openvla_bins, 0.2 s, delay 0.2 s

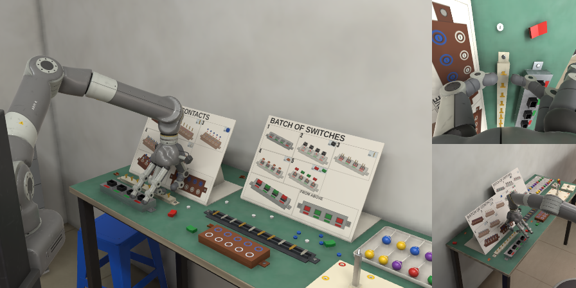R -161 160 1656, -4 95 30, -69 19 -70, 24, tips 0 -24 158, 30 125 157, 0 23 160, -30 124 157. Base. Camera 760, -1 -94 -35

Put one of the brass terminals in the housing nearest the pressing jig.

128 128 128 128 128 128 22 128 129 128 128 128 128 128 127 128 128 128 128 128 128 128
